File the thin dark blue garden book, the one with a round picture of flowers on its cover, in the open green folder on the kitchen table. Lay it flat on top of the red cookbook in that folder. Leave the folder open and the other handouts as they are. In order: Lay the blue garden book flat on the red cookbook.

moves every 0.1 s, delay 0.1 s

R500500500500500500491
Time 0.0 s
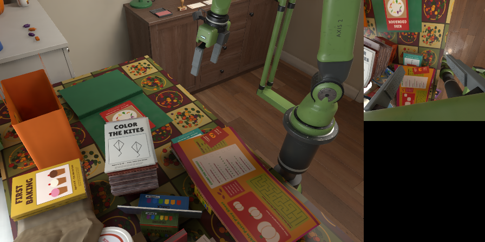C542 R518614439484599502560508580104

R499502495498503501500
R498506487496506502482
R496513475492512503500
R494519462488518504491
R492524453485523505500
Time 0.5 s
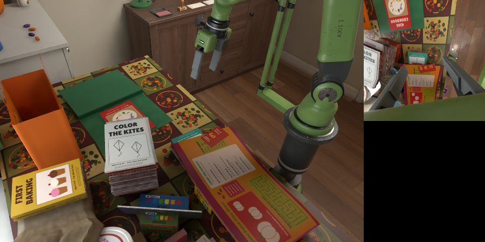C542 R517618432480598496569517571084

R491525449484525505490
R490525446484527505500
R489524445484527505489
R489523446484527504500
R489522446484528504489
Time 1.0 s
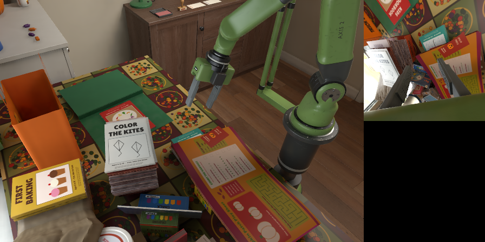C542 R512631405466592482589537525059

R489520446485529504500
R489517446487529504489
R488515445488529504500
R488512445489530504489
R487509446490531505500
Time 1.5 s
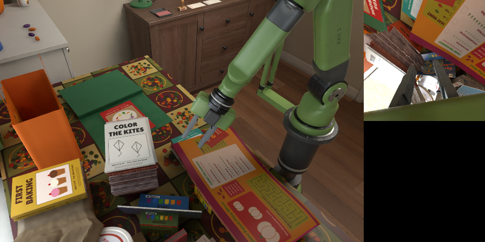C542 R505641377450585484584543468039

R486507446491532505500
R484508448491532505500
R481508452491532505500
R476507457491532505500
R471507465491532505500
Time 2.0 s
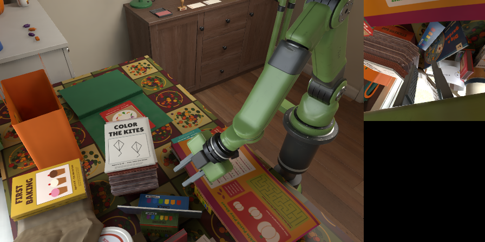C542 R496645351438579504547541422032

R467509474491531505500
R464510481492529505500
R469508488494523504500
R477506492495517503500
R487503496497510502500
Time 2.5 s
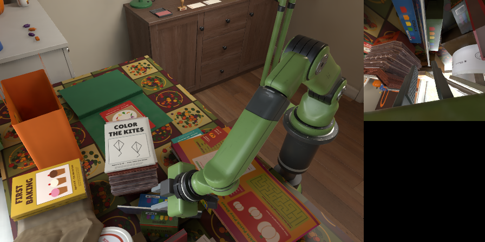C542 R480650340440576525499531405032

R494501499
hold
hold
R500501500
R498507501500500501500
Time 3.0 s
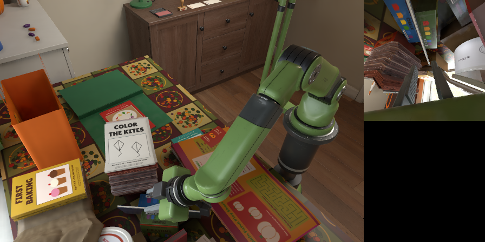C542 R478650340441576528493529405032

R496516504
R495525507
R495529508500500500496
R495525507
R496518505
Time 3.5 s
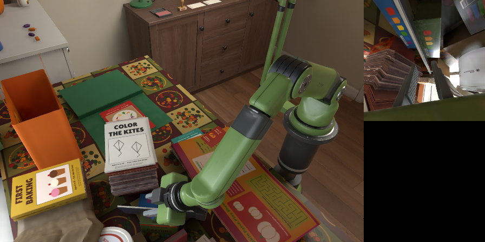C542 R476661342440575528493529405032

R498509503
hold
hold
R501500500500500500472
hold
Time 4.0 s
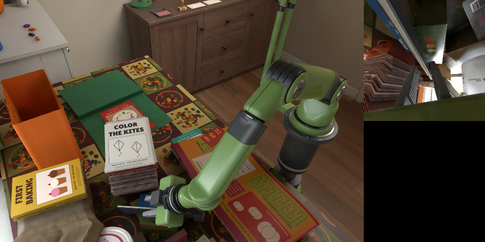C542 R475664343440575528493529405028

hold
hold
hold
hold
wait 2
R498492498500498501500
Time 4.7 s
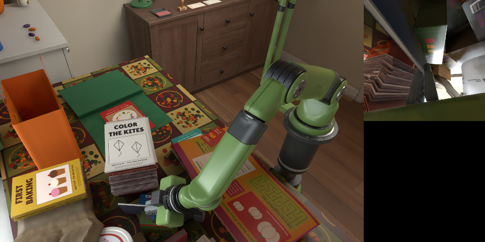C542 R475665343440575528493529405004

R496484495500495501500
R494472492500492502500
R493462491499489503500
R493451490498488503500
R494447491498488503500
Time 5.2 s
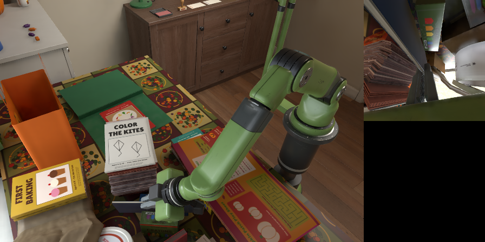C542 R473654341435573520502529404004

R496447492498489503500
R499453494498491503500
R501463496498494502500
R501476498498497501500
R500488499
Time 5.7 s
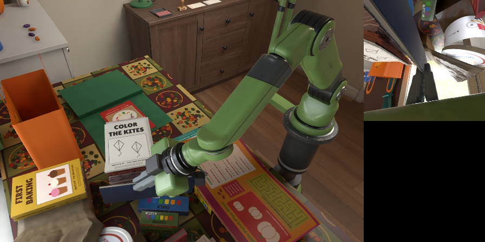C542 R472629337429571506518525405004

R500496500
hold
hold
hold
R500492500
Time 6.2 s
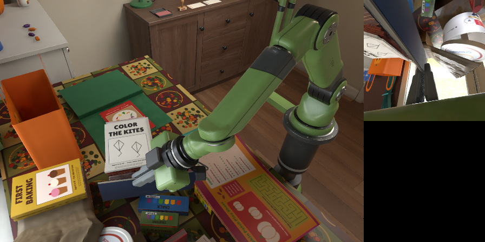C542 R472626337429570504519524405004

R500483501500499500500
R500470503
R499460506500498500500
R497454513500496499500
R494456522501495500500
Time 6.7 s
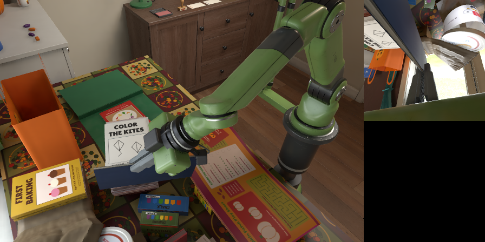C542 R472612338429571502521524405004

R489467535504494501500
R485479545506494501500
R482490550506494501500
R481497551507494502500
R481502552507494503500
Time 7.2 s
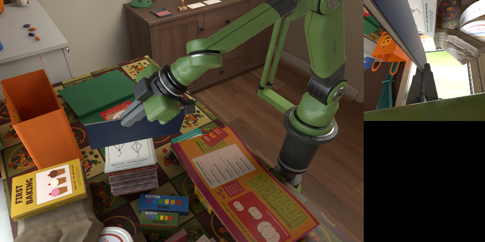C542 R465600359428570500531532410004

R482505551507494503500
R483507550507494504500
R482510551508494504500
R483514550507494503500
R483518549507495503500
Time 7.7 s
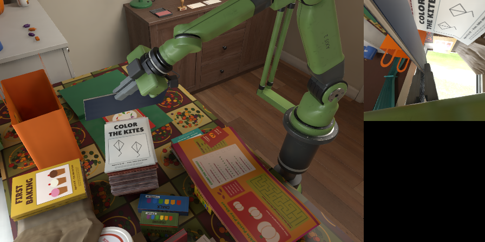C542 R456604386424565500539545419004

R484522546507495504500
R485527543507495503500
R486531541507495503500
R487534538507496503500
R488537536507496503500
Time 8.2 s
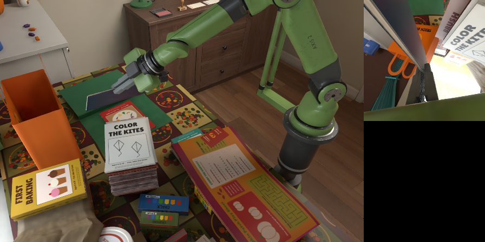C542 R448617409421561500543556429004

R489538535507497504500
R490540534508498504500
R490543533508499504500
R491544529508499505500
R492545528509499505500
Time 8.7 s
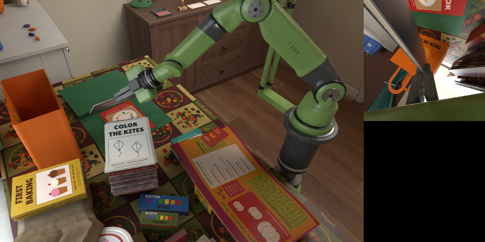C542 R443639426417555504542568440004

R492546526510499505500
R492547524510500505500
R494544522509500505500
R496538518508500504500
R497529513506501503500
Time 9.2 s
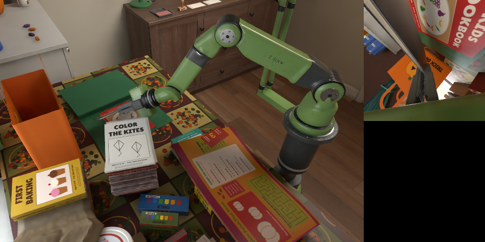C542 R439662439412546511536581453004

R498520509504501502500
R499509504502500501500
R499503501
hold
R500500500
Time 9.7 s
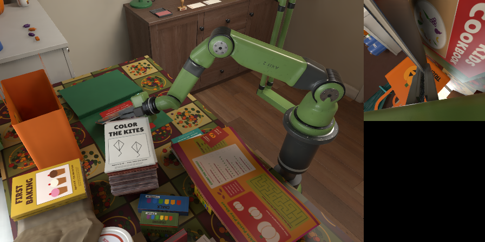C542 R438670443411543514534584457004

hold
R501501500501500501500
R500503500
R500504500500500500526
hold
hold
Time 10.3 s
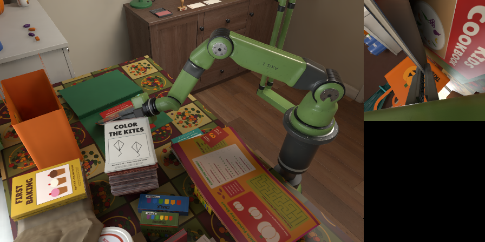C542 R438671443411543514533584457010

hold
hold
hold
R501503499
R503509496
R504514494
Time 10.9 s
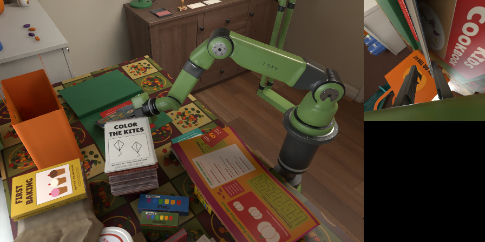C542 R438671443411543514533584457032

R504514495
R505511495
R508507493500501500500
R509503492499501499500
R509501493497502498500
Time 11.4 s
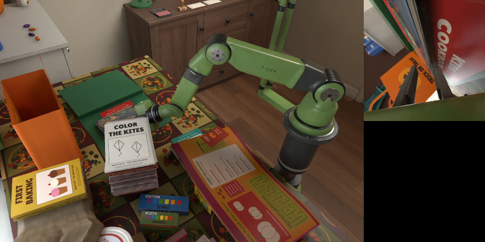C542 R441677439411543515533584457032

R507500494496502498500
R507500494496502497500
R509495495496503497500
R511487496495503496500
R514477496494503496500
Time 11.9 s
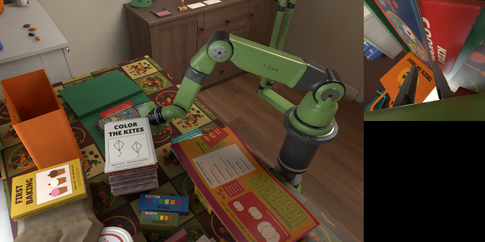C542 R445677436413547515535580450032

R518465496493504495500
R521457495493505495500
R520455496493504495500
R517463496494503496500
R513473498496503497500
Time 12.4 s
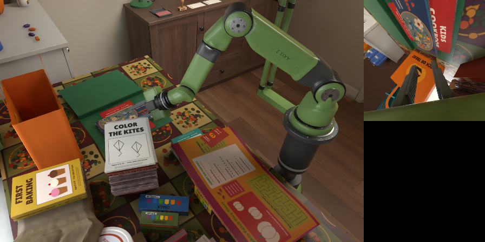C542 R454661434418555515537571440032

R508484498497502498500
R503493499
hold
hold
hold
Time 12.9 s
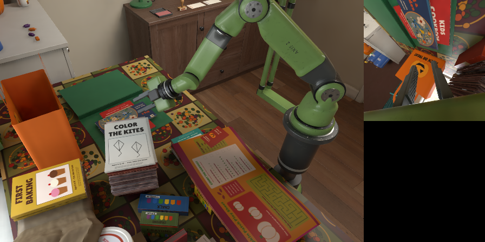C542 R459651433421559515537566434032

hold
hold
hold
hold
hold
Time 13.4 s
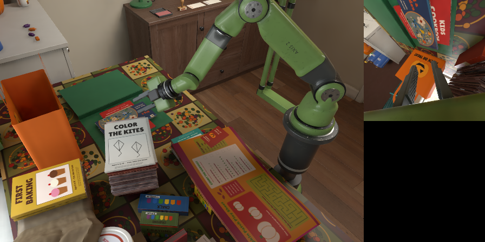C542 R458651433421559515537566435032

hold
hold
hold
hold
hold
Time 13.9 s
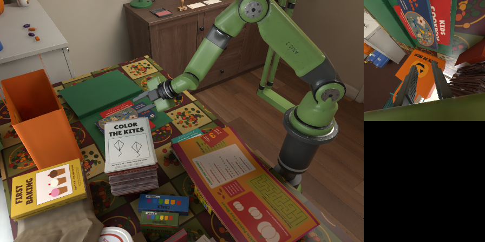C542 R458651433421559515537566435032

done
